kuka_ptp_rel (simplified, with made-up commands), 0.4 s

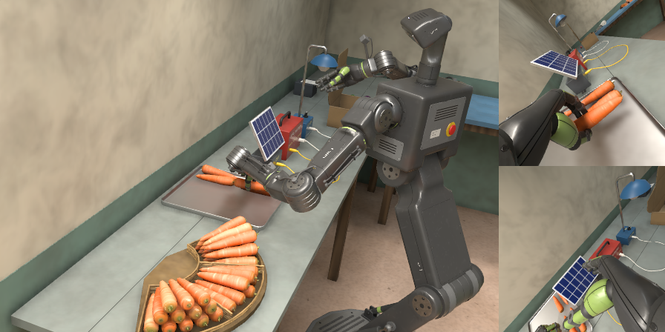R joints 82 33 -63 138 -133 91 -30, 416 10 388, 30 82 -49, 86 -45 -24, 96, tips 15 -12 123, 21 106 124, 4 106 125, -13 107 122, -28 104 102. L joints -7 55 1 99 100 -56 -63, 412 328 63, 18 -23 -96, -56 78 -29, 25, tips 15 -26 124, 24 -66 125, 6 -67 125, -9 -40 60, -21 -40 54. Torso joints 462. Base. Camera -881 1528 915, 67 -62 -41, -64 -76 9

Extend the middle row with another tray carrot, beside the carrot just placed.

R: PTP_REL {A1 -0.05, A2 0.03, A3 -0.02, A4 -0.03, A5 -0.04, A6 -0.06, A7 -0.03}
L: PTP_REL {A1 -18.48, A2 7.16, A3 18.35, A4 14.84, A5 -9.15, A6 7.89, A7 28.17}
L: GRIP(10.2)
L: SET_ring({ring_x -0.9, ring_y -0.9, ring_z -1.5})
L: SET_little({little_x -0.6, little_y 0.1, little_z -1.9})
